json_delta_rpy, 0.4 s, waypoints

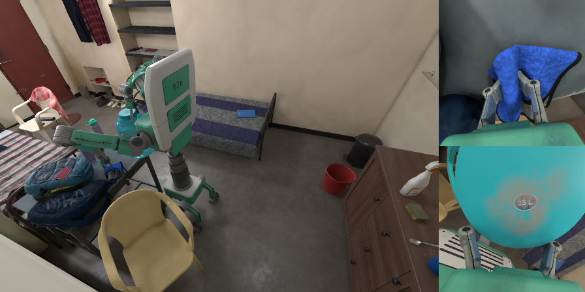R 302 3 1076, 1 0 -100, 42 -91 0, 93. L 407 331 743, -5 2 -100, -14 -99 -1, 11. Base. Camera -871 878 1867, 35 -67 -66, -90 -43 -4

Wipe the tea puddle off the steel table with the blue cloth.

{"right": {"position": {"x": 3.5, "y": 1.7, "z": -7.2}, "rotation": {"roll": -0.3, "pitch": 0.6, "yaw": 0.2}, "grip": 0.76}, "left": {"position": {"x": 11.2, "y": -83.1, "z": -1.4}, "rotation": {"roll": -12.0, "pitch": -0.8, "yaw": 0.1}, "grip": 0.05}, "base": {"forward": 0.1, "left": -0.2, "turn_left": 0.0}}
